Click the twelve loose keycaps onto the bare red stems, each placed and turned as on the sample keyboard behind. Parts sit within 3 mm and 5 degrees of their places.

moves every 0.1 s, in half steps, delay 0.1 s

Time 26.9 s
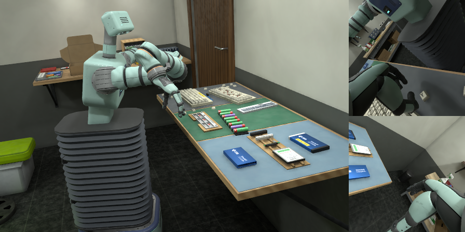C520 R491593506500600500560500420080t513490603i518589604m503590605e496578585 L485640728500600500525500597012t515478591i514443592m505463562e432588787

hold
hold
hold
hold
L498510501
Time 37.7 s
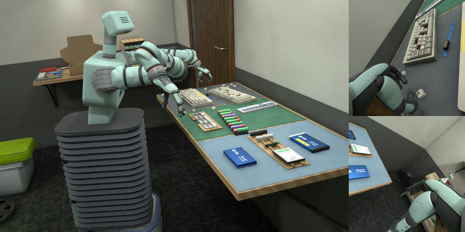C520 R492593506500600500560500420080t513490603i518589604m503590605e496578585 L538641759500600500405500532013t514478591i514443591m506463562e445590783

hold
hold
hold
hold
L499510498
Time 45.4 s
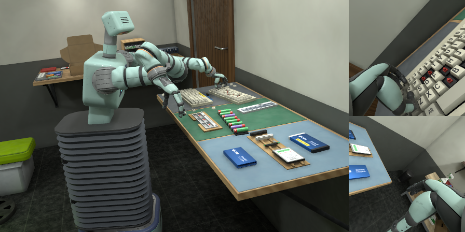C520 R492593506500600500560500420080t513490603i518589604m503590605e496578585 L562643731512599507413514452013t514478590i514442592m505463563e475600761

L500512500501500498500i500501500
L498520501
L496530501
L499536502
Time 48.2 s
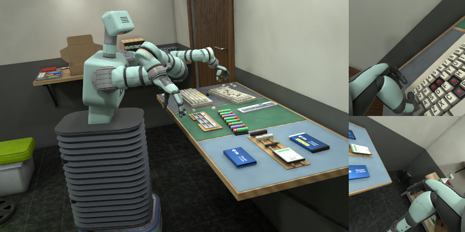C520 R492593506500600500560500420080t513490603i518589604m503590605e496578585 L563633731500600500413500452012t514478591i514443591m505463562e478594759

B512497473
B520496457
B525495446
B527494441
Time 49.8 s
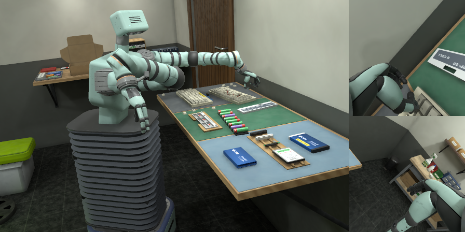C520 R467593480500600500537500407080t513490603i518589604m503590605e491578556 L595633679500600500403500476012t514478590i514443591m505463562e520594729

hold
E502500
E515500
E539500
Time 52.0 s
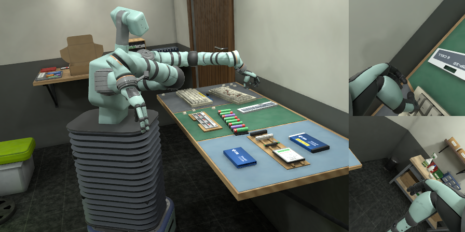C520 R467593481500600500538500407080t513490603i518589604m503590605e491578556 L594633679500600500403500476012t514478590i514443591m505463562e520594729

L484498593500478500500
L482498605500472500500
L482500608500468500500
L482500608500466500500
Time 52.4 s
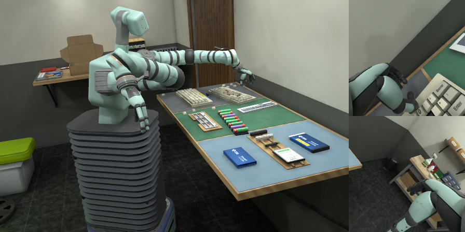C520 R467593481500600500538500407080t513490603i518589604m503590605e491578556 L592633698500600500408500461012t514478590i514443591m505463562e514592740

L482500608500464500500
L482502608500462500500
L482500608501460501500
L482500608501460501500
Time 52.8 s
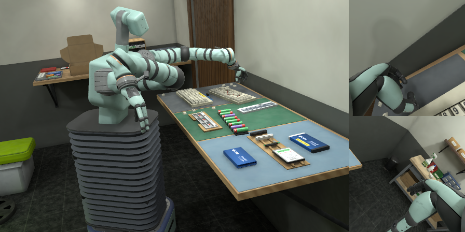C520 R467593481500600500538500407080t513490603i518589604m503590605e491578556 L588634722501600499422500438012t514478590i514443591m505463562e506589750

L484500607500462500500
L484498607500462500500
L482498608503462500500
L481500607503462500500
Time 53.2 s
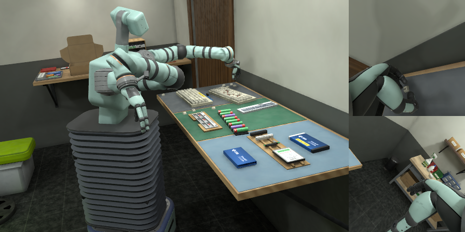C520 R467593481500600500538500407080t513490603i518589604m503590605e491578556 L585635746500600499444499417012t514478590i514443591m505463562e501586755

L483510600500462500500
L486520586500462500500
L489526556503466500500
L493528528503472500500
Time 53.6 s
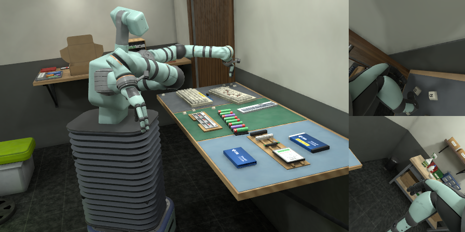C520 R467593481500600500538500407080t513490603i518589604m503590605e491578556 L582638768500600499470499405012t514478590i514443591m505463562e500586756

L497516508501484499500
L496502501
L496496498
hold
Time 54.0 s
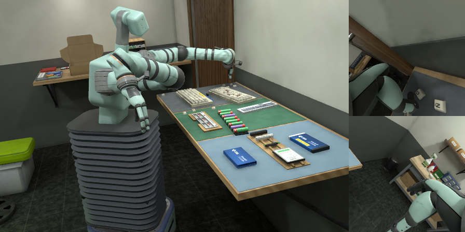C520 R467593481500600500538500407080t513490603i518589604m503590605e491578556 L581642772500600500483500401012t514478590i514443591m505463562e501589755

hold
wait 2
L497496497
hold
hold
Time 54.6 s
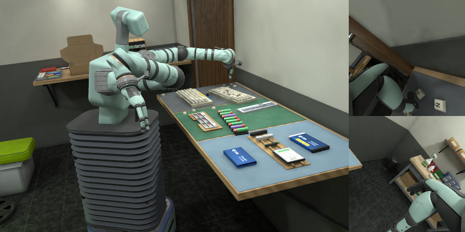C520 R467593481500600500538500407080t513490603i518589604m503590605e491578556 L581642772500600500483500401012t514478590i514443591m505463562e501589755

L499510499500502500500
L499524499500504500500
L499528499500504500500e507510493
L497528500i500503500
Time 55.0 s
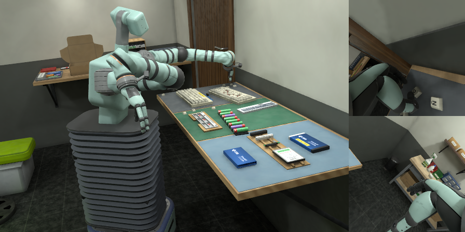C520 R467593481500600500538500407080t513490603i518589604m503590605e491578556 L581646772500600500481500402012t514478590i514443591m505463562e502590754

L497518500500502500500t500498500i500505500
L496510498
Lt501497500i501505500
L499498499t501497500i501505500
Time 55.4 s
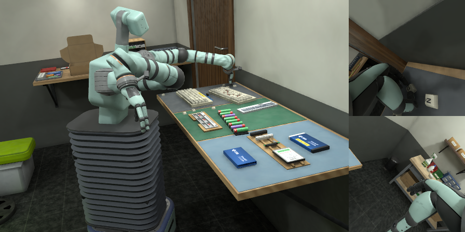C520 R467593481500600500538500407080t513490603i518589604m503590605e492578556 L581650772500600500480500402009t514476591i515447592m505463562e502592754

L499496499t500497500i500505500
Lt500497500i500505500
Lt500501499i500501499
Lt500498498i501503498m500500498
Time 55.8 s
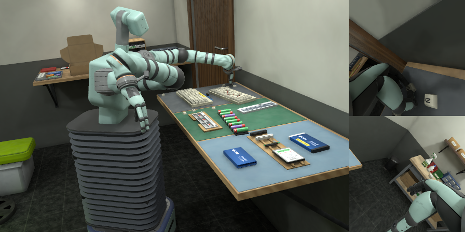C520 R467593481500600500538500407080t513490603i518589604m503590605e491578556 L581650772500600500480500402005t515474591i515450593m505463562e502592754

Lm500500497
Lt500496499i500504499
Lm500500497
hold
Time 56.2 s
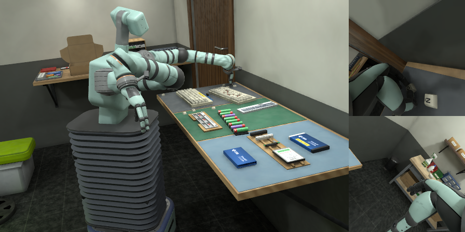C520 R467593481500600500538500407080t513490603i518589604m503590605e491578556 L581650772500600500480500402005t514475590i515451592m505463560e502592754

L497496500i501504498m500500497
L497486500
L497472500
L497462500m500499498
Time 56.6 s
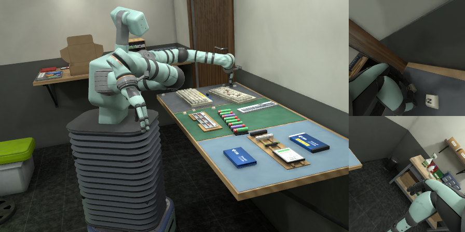C520 R467593481500600500538500407080t513490603i518589604m503590605e491578556 L581649772500600500480500402005t514475591i515451592m505463557e502591754

L496454496
L491444473500508500500
L485440448500516500500
L478456425500524500500
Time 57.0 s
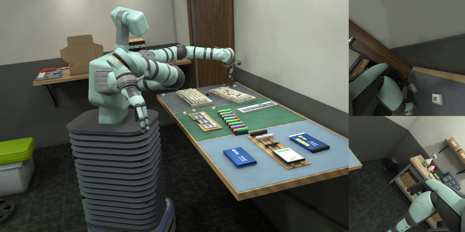C520 R467593481500600500537500407080t513490603i518589604m503590605e491578556 L580639768500600500476500403005t514475591i515451592m505462555e500587756

L476478408500532500500
L475492401499536501500
L474496400499538501500
L472498398499538501500
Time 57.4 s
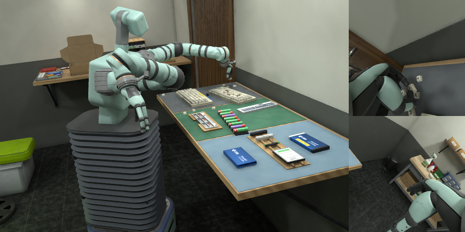C520 R467593481500600500537500407080t513490603i518589604m503590605e491578556 L576635749500600501453501412005t514475591i515451592m505462555e496582759

L472498398499538501500
L474498400497540500500
L475500401497540500500
L475512410499538501500
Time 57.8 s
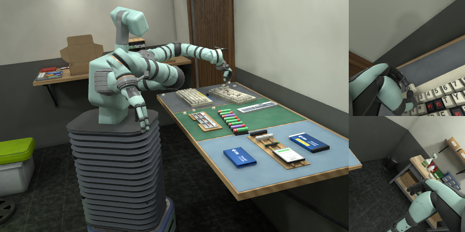C520 R467593481500600500537500407080t513490603i518589604m503590605e492578556 L570635724500600500427501432005t514475591i515451592m505462555e496583759

L478524423499538501500
L487530450499534501500
L491528476500528500500
L495516491499518499500
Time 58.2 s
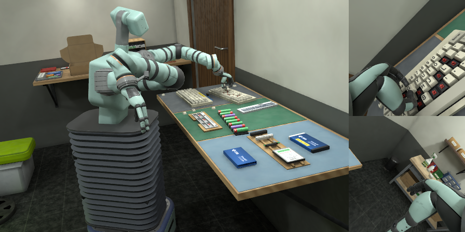C520 R467593481500600500538500407080t513490603i518589604m503590605e492578556 L567641713500600501413500450005t514475591i515451592m505462555e498586758

hold
hold
hold
hold
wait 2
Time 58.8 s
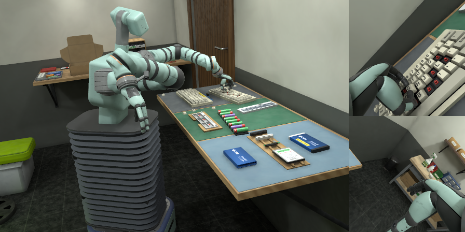C520 R467593481500600500538500407080t513490603i518589604m503590605e491578556 L567642712500600500411500455005t514475591i515451592m505462555e497587759

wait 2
L499502501
L500508503
L500508500
L499506499t501497499i500503499
L497502500t500499500i500501500
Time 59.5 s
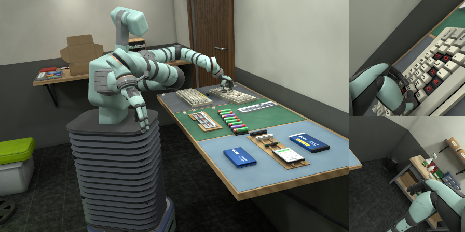C520 R467593481500600500538500407080t513490603i518589604m503590605e491578556 L567644712500600500411500455005t514475591i515451592m505462555e497588759

Lt500501500i500499500
Lt500502500i500498500
Lt500503500i500496500m500500501
Lt500501500i500495500m500501504
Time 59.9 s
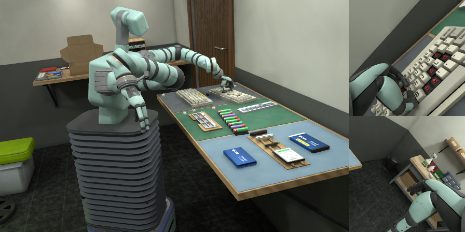C520 R467593481500600500538500407080t513490603i518589604m503590605e491578556 L567645712500600500411500455006t515475591i515451592m505462555e497588759

Li499496500m500501505
Lt500499500
hold
Lm500500501
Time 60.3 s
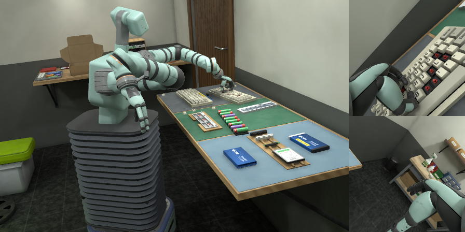C520 R467593481500600500538500407080t513490603i518589604m503590605e491578556 L567645712500600500411500455009t515476591i514446592m505463560e497588759

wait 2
L500490500505500493500t500502500i500497499m500500501
L504484502508500485500
L514488506509500481500m500500502
L519496509509500483500e507508493
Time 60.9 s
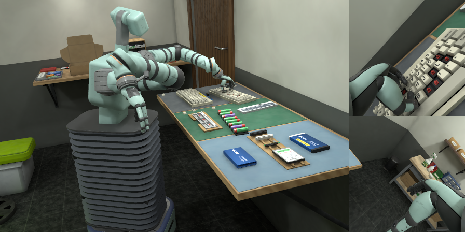C520 R467593481500600500538500407080t513490603i518589604m503590605e491578556 L568643713506600503411506455011t515477591i514444591m505464561e497588759

L513502505505500490500
L504506502502500496500
L499512501
L497520500i500501500
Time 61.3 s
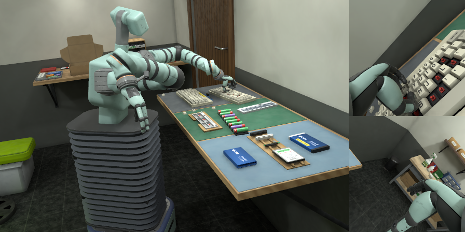C520 R467593481500600500538500407080t513490603i518589604m503590605e491578556 L571644714514599507412515456012t514478591i514443591m505464562e497589758

L497530500
L500534503
L501534504t501504503
Lt501505504
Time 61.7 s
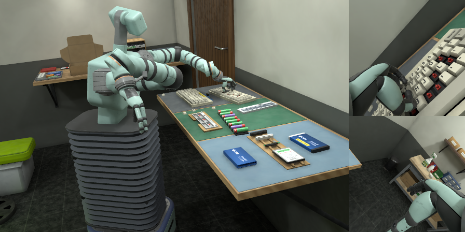C520 R466593480501600500537500407080t513490603i518589604m503590605e491578556 L570645713514599507412516456009t514474587i514443591m505464562e498591758

Lt501506505
L503532506t502507506
L503530506t502508507
L503518506t502508508
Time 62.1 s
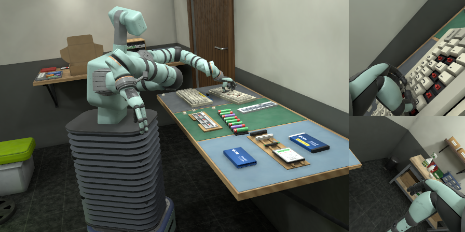C520 R466594480500600500538500407080t513490603i518589604m503590605e492578557 L570645713513599506412514456009t513475586i515444591m505464562e498591758

L503504506t503509508i500499501
L501488504
L500472500500502497500t503509506
L502458487499516501500t502507505
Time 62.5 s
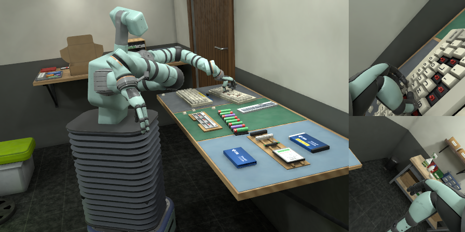C520 R467594481500600500538500407080t513490603i518589604m503590605e492578556 L571644714513599507412514455013t514479591i515443592m505464562e498589758

L505450473498532504500t500499499
L512460457498546507500t498495497
L518476446498556510500t498494496
L517488439498560510500t499496497
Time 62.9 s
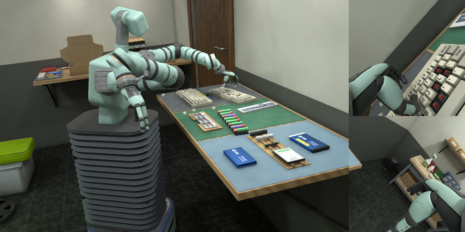C520 R467593481500600500537500407080t513490603i518589604m503590605e491578556 L574635707509600502402510481016t515481593i515443592m505464562e498586758

L512494435498562510500
L500498435501562510500
L487498436501562510500
L473496441500562506500
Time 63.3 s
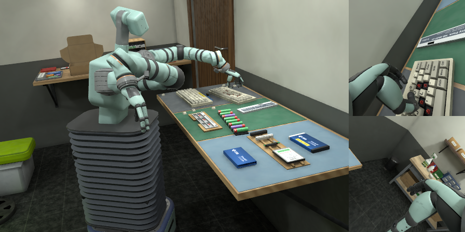C520 R467593481500600500538500407080t513490603i518589604m503590605e491578556 L576635694502600500402502522013t515478591i515443592m505464562e501588755

L463496444499562501500
L453498451500562500500
L447498456500562500500
L444498462500562500500
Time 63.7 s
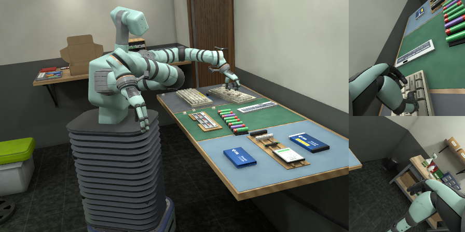C520 R467593481500600500538500407080t513490603i518589604m503590605e491578556 L568635682500600500423500564012t515478591i515443592m505464562e503590753

L441498467499562501500
L438500470499562501500
L438500473500562500500
L436498474501562501500
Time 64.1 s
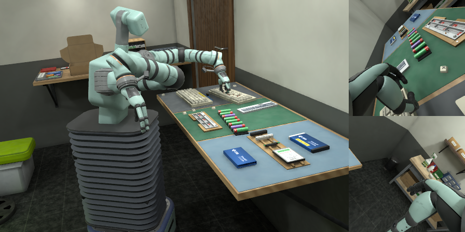C520 R467593481500600500537500407080t513490603i518589604m503590605e491578556 L556635674501600500460500592012t515478591i515443592m505464562e502592753

L435498476501562501500
L434498479501562501500
L436498480500562503500
L433498480500562503500
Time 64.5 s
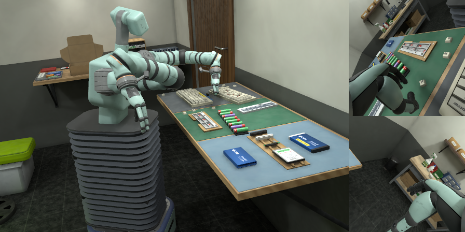C520 R467593481500600500538500407080t513490603i518589604m503590605e491578556 L542635669501600500506500600012t515478591i515443592m505464562e504594751

L433502480501562501500
L434504481500562500500
L434506481500564500500
L437510484501562501500
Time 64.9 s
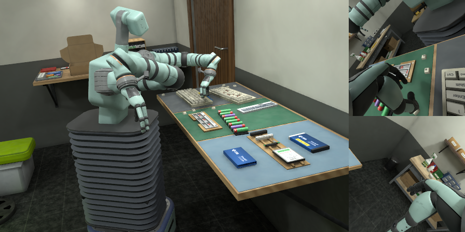C520 R467593481500600500538500407080t513490603i518589604m503590605e491578556 L528635664500600499551500586012t515478591i515443592m505464562e508598747

L443512485501560501500
L454514488500556500500
L465514491500550500500
L476516495501540501500
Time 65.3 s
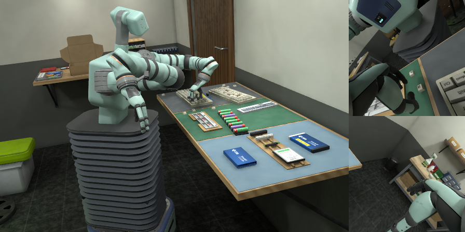C520 R467593481500600500538500407080t513490603i518589604m503590605e491578556 L517638661500600500584500555012t515478591i515443592m505464562e513601739

L487514498500530500500
L492508500500516500500
hold
hold
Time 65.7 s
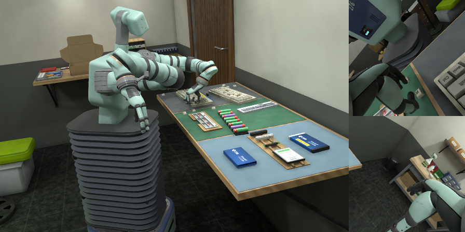C520 R467593481500600500538500407080t513490603i518589604m503590605e491578556 L513642660500600500594500534012t515478591i515443592m505464562e515603734

hold
L499510501500502500500
L497524503
L497532503
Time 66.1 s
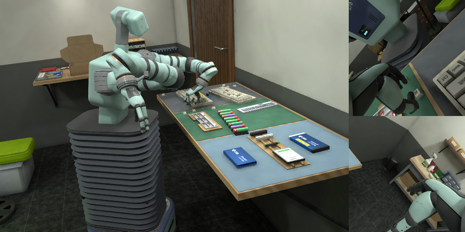C520 R467593481500600500537500407080t513490603i518589604m503590605e491578556 L513644660500600500594500533012t515478591i515443592m505464562e515604734

L496530501t500499500i500503500
L497520500t500497500i500505500
L499512501t500497500i500505500
Lt500497500i501506500
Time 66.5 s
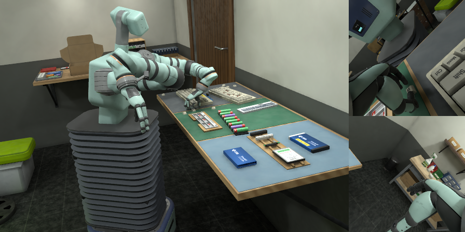C520 R467593481500600500538500407080t513490603i518589604m503590605e491578556 L513650660500600500594500533009t515477591i515446592m505464562e514608734

Lt500497500i501506500
Li501506500
Lt500497500i501506500
Lt500500499i500502498
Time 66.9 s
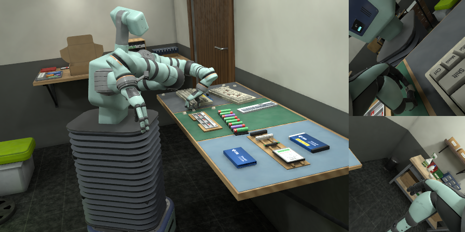C520 R467593481500600500538500407080t513490603i518589604m503590605e491578556 L513650660500600500594500533005t515475591i515451593m505464562e513608734

Lt500498498i500503497m500500497
hold
Lt501495498i501505498
Lm500500497
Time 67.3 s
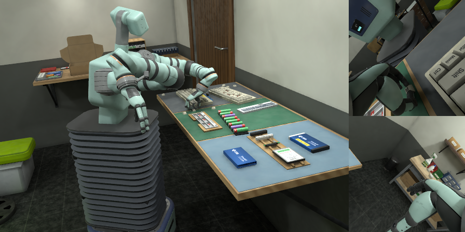C520 R467593481500600500538500407080t513490603i518589604m503590605e491578556 L513650660500600500594500533005t515475591i515451592m505463560e513608734

hold
L497496500m500500497
L497486500
L499474501
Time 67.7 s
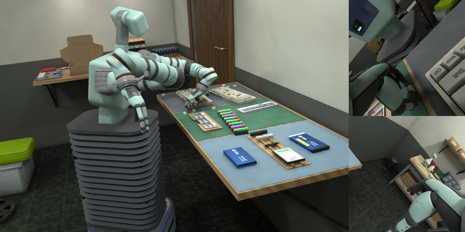C520 R467593481500600500538500407080t513490603i518589604m503590605e491578556 L513650660500600500594500533005t515475591i515451593m505463557e514608734

L499464501t500495498m500499498
L499458501500498500500
L503458506500486500500
L508458512500470500500
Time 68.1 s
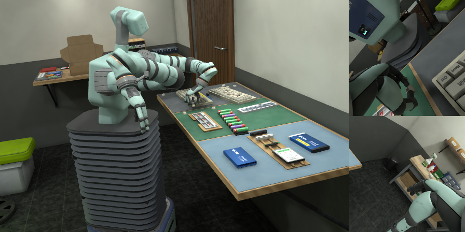C520 R467593481500600500537500407080t513490603i518589604m503590605e491578556 L513642660500600500594500535006t515475591i515451593m505463555e515604734

L516462523500454500500
L523470531500444500500
L527480535500438500500
L531490540500438500500
